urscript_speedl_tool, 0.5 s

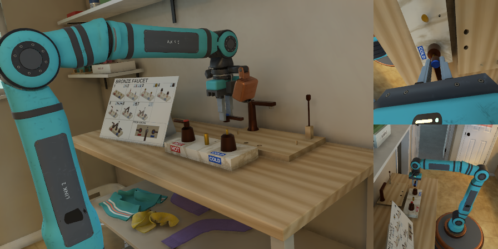R 101 232 1021, -1 100 1, 76 0 64, 21. Base. Camera 382, -3 23 97, 99 11 0

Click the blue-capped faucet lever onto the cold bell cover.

speedl(in_tool([-0.002, -0.003, 0.021, -0.01, -0.01, 0.01]), a=5)
rq_move(232)
set_base([0.000, 0.000, 0.000])
